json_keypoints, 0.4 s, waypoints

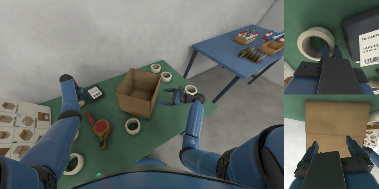R 541 -191 158, 46 79 -41, -89 39 -24, 94. L 636 451 51, -1 0 -100, 13 -99 0, 17. Base. Camera 105 -4 768, 61 -5 -79, -7 -100 0
{"right": {"points": [486.0, -285.6, 207.7, 591.8, -213.8, 171.6, 490.6, -169.0, 144.3]}, "left": {"points": [637.0, 451.5, 171.2, 638.7, 432.6, 51.2, 633.9, 469.4, 51.1]}, "base": [0.0, 0.0, 0.000]}

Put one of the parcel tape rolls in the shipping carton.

{"right": {"points": [489.1, -313.5, 211.2, 595.2, -242.8, 173.8, 494.3, -200.6, 141.5]}, "left": {"points": [647.6, 463.5, 203.6, 650.7, 456.8, 83.4, 648.3, 476.7, 83.9]}}
